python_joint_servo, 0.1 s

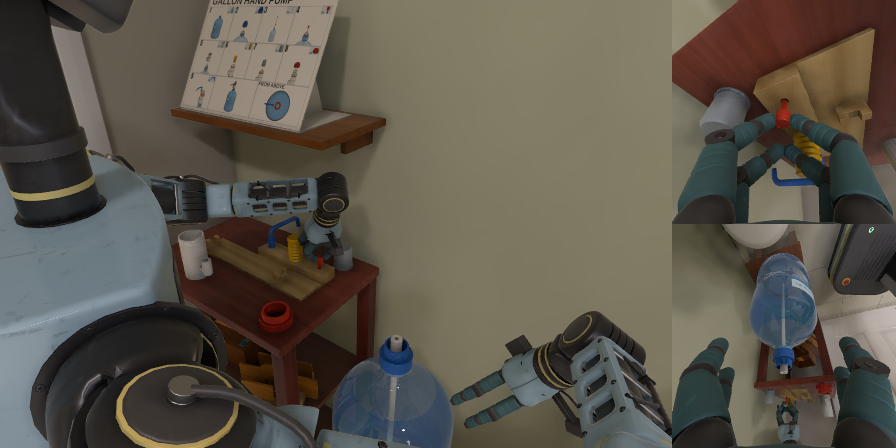R joints 71 40 -86 73 110 -62 -159, 545 -129 895, -2 54 -84, -100 -3 0, 112, tips 19 -66 131, 19 66 131, -19 66 131, -19 -66 131. L joints 46 47 -50 87 36 -102 19, 520 396 900, 5 45 -89, -99 12 0, 12, tips 19 13 130, 19 -15 131, -19 -6 129, -19 7 128. Torso joints 737. Base. Camera 79 -408 1453, 47 75 -46, 85 -53 -1
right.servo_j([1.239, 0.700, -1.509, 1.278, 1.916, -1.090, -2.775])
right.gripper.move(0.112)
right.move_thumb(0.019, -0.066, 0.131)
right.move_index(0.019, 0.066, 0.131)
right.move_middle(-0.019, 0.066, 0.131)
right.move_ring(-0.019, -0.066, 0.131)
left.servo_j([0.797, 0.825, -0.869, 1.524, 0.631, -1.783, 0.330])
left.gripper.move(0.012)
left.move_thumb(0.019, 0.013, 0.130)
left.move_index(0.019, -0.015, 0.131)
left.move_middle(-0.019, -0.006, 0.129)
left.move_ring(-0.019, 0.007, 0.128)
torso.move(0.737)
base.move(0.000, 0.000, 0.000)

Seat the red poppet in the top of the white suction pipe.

left.servo_j([0.819, 0.823, -0.869, 1.548, 0.636, -1.812, 0.307])
left.gripper.move(0.000)
left.move_thumb(0.019, 0.008, 0.129)
left.move_index(0.019, -0.008, 0.129)
left.move_middle(-0.019, -0.005, 0.129)
left.move_ring(-0.019, 0.006, 0.128)
